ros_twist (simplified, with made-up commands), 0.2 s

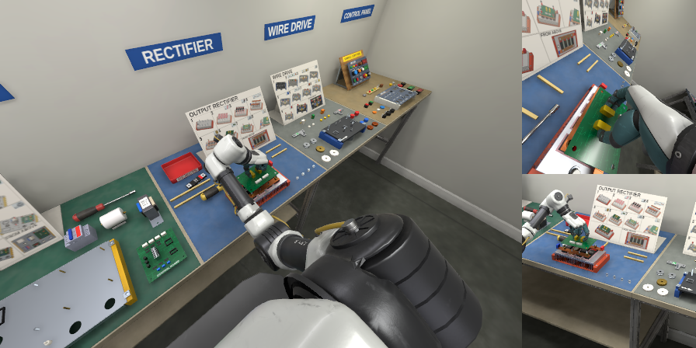R 476 -369 128, 0 -4 -100, 5 -100 4, 45, tips 15 17 124, 24 77 125, 6 77 125, -10 42 56, -22 41 51. Base. Head -39 48. Camera 54 -54 698, 52 -42 -75, -63 -77 0

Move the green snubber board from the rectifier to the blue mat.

twist: {linear: {x: 0.003, y: 0.102, z: 0.040}, angular: {x: 0.01, y: 0.00, z: 0.96}}
gripper: {position: 0.030}
thumb: {thumb_x: 0.000, thumb_y: 0.000, thumb_z: 0.000}
index: {index_x: 0.000, index_y: 0.000, index_z: 0.000}
middle: {middle_x: 0.000, middle_y: 0.000, middle_z: 0.000}
ring: {ring_x: 0.000, ring_y: 0.000, ring_z: 0.000}
little: {little_x: 0.000, little_y: 0.000, little_z: 0.000}
cmd_vel: {linear: {x: 0.000, y: 0.000}, angular: {z: 0.00}}
head: {pan: 0.00, tilt: 0.00}
